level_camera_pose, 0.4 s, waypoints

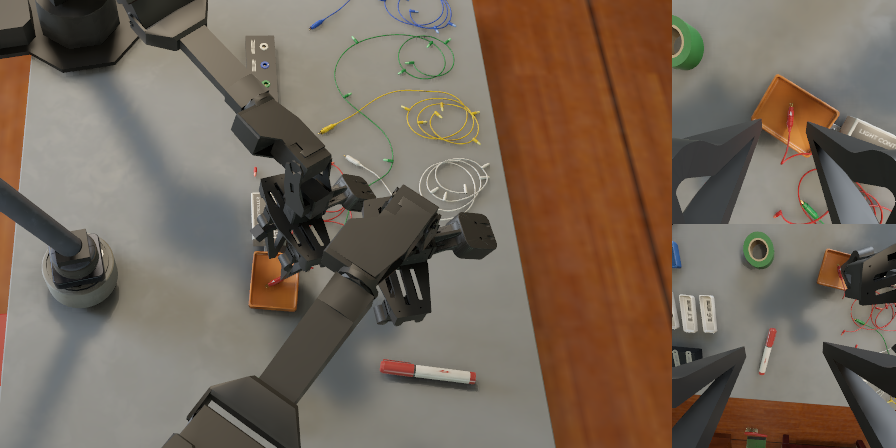R 144 1024 449, -3 100 -1, -23 0 97, 66. L 26 1175 555, -13 97 -23, -43 15 89, 38. Camera 1243, 8 88 47, 100 -9 0
R536756362497600499477500597066 L507794389487597477457515589038

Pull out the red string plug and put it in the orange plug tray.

L502779394486597478458515589045
